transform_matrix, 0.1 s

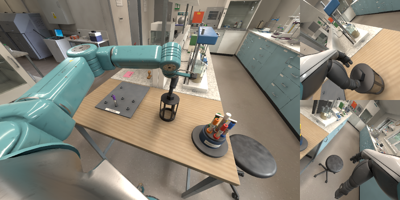R 415 -419 315, 0 0 -100, 100 0 0, 96, tips 15 -12 123, 21 106 124, 4 106 125. L 540 192 204, 0 0 -100, -97 -26 0, 56, tips 15 -11 124, 24 -82 125, 7 -82 126. Base. Head 34 42. Camera 123 47 514, 62 42 -67, 56 -83 0
right matrix: -0.001 1.000 0.000 0.415 1.000 0.001 -0.001 -0.419 -0.001 0.000 -1.000 0.315; gripper: 0.096; thumb: 0.015 -0.012 0.123; index: 0.021 0.106 0.124; middle: 0.004 0.106 0.125
left matrix: 0.258 -0.966 0.003 0.540 -0.966 -0.258 0.005 0.192 -0.004 -0.004 -1.000 0.204; gripper: 0.056; thumb: 0.015 -0.011 0.124; index: 0.024 -0.082 0.125; middle: 0.007 -0.082 0.126
base: 0.000 0.000 0.000
head: 0.592 0.728

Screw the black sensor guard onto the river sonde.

left matrix: 0.125 -0.992 0.004 0.540 -0.992 -0.125 0.004 0.192 -0.003 -0.004 -1.000 0.196; gripper: 0.057; thumb: 0.015 -0.011 0.125; index: 0.025 -0.083 0.125; middle: 0.007 -0.082 0.125
head: 0.591 0.728
